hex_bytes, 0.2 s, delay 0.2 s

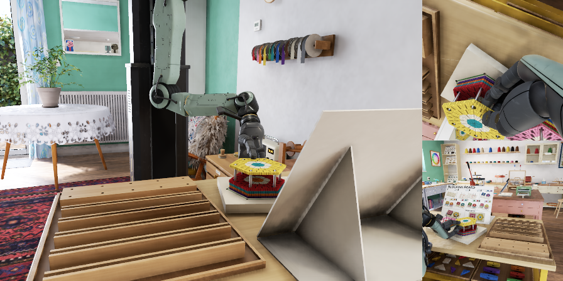R 119 219 801, 5 4 -100, 3 100 4, 1, tips 19 45 148, 31 65 150, 8 66 150, -14 52 67. Camera 304, 0 20 98, 100 -2 0

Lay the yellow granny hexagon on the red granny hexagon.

800800800800800800FFF800800800800800800800800800800800800
